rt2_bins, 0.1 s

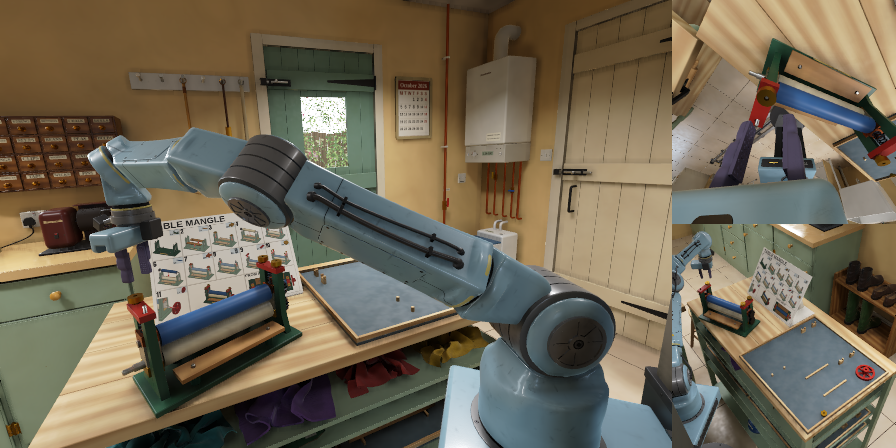R 720 99 1102, 0 0 -100, 27 -96 0, 33. Base. Camera 144 460 1291, 41 -89 -21, -91 -41 -6

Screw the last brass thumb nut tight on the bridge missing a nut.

0 121 120 133 128 128 128 137 128 128 128
